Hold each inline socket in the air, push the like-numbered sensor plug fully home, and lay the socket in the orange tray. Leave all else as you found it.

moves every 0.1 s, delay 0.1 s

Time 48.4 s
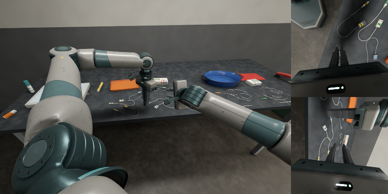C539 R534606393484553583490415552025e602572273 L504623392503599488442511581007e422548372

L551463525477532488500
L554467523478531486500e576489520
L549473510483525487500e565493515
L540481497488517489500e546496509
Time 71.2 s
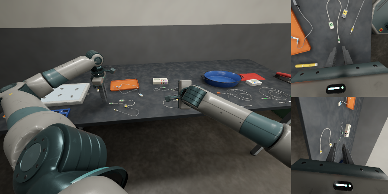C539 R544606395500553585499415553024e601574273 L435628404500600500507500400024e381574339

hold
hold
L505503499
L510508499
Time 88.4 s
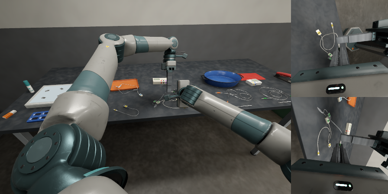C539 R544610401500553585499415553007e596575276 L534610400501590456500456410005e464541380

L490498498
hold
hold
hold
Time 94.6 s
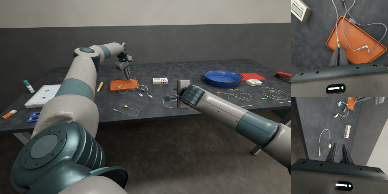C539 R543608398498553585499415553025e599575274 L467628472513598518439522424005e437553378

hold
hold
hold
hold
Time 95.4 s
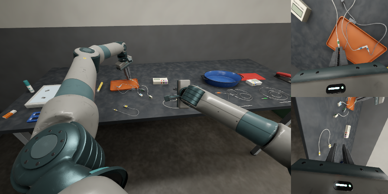C539 R543608398498553585499415553025e599575274 L467628472513598518439522424005e437553377

R495499497500504507500 L501502497500501500500
R490499495500508516500 L502507497
R484499493500514528500 L503512497500501499500
R481499492499519539500 L502515498
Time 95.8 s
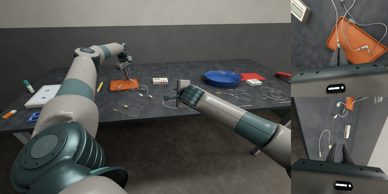C539 R542608397497553585509415553025e598579274 L467630472513598517439522424005e437554378

R479499491499522546500 L502513498
R480498492498523550500e480550494 L501510498501501499512
R481499492498524551500e483541494 L500506497
R483498492497524552500e487530495 L500500497
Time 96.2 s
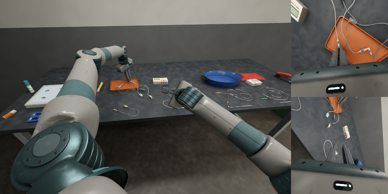C539 R536608395491552585557433547025e593593272 L468634472514597517438522425017e437556378

R482498492496524552500e490522496 L501486496500500500500
R483498493495523552500e490520496 L506474493500501500500
R483499493494523552500e490518497 L522463482500506502500
R483498493493523552500e489519496 L540461468501514503500
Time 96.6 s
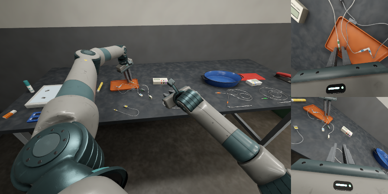C539 R530608393485549586593477529025e590600271 L468631472515597518438523425017e435554377

R483498492492522552500e491516497 L555467456502524506503
R483498493491522552500e489517497 L563477450502533508500
R484498493490522552500e491515497 L567485448502541509500e507487501
R483498493489521552500e488516497 L567491448502547510500e516489504
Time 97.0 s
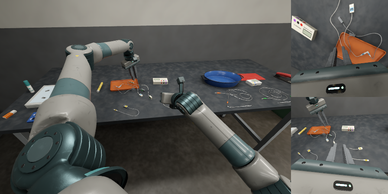C539 R525608392479547586594533506025e588606270 L485622460513598516420520443020e432549376

R482498492489521552500e489515496 L565494448502551510500e522490505
R480498492488521552500e489515496 L564496449501553510500e527491507
R479498491487520551500e490513497 L562497449500554509503e531492507
R478498491487519550500e491511498 L562498450500555509500e536492508
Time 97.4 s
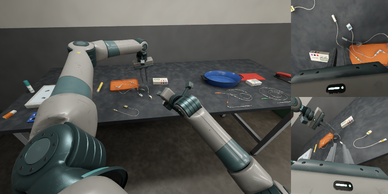C539 R520608390473544586562576480025e584611268 L504620445509599512401510493020e438545377

R480498491489516542500e490512498 L562499451500555508500e539493507
R483498493492512531500 L562499451499556508500e544494507
R489499494495507519500 L562499451499555507500e546494506
L562500450499555506500e550496506
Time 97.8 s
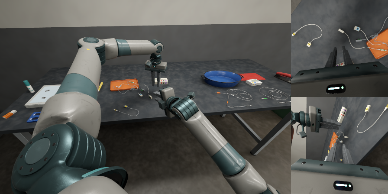C539 R514607387468541585520591464025e581614267 L523620430506600508413501549023e450543379

L563501450498554506500e553498504
L565502448498552505500e556497502
R500498499 L567502447498549504500
L568504446498544503500
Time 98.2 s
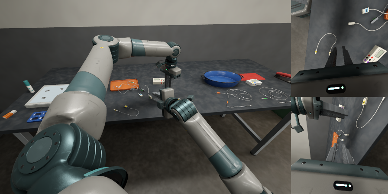C539 R513608387468541585514591462025e580615267 L543621415503600503453498588023e465541380

L569507446498536503500
L568510448498527502500e565504492
L554515458499517501500
L536518471
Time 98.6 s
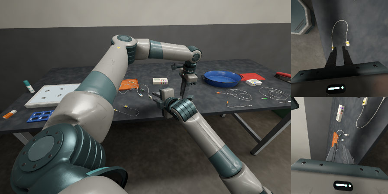C539 R513607387468541585515591462025e580615267 L564623400500600500490500599023e484542379

L518515484
hold
hold
hold
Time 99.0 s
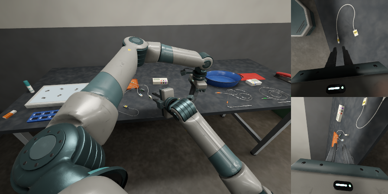C539 R512607387468541585515591462025e580615267 L570628395500600500495500600023e488544378

hold
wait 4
L499499500
hold
hold
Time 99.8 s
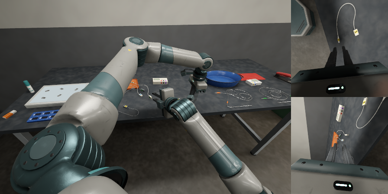C539 R512607387468541585515591462025e580615267 L571628395500600500495500600023e488544378

hold
hold
L495504499
L490509499
L487515499499499500500
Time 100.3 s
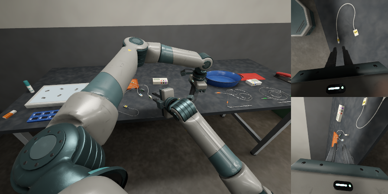C539 R512607387468541585515591462025e580615267 L570629395500600500495500600023e487544378

L487519499
L491518499
L495514499
L498509499
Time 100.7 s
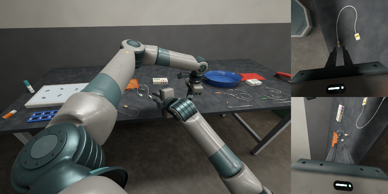C539 R512607387468541585515591462025e580615267 L567634395500600499494501600023e485547379

L499506498
L500504498
L500503498
L500501499
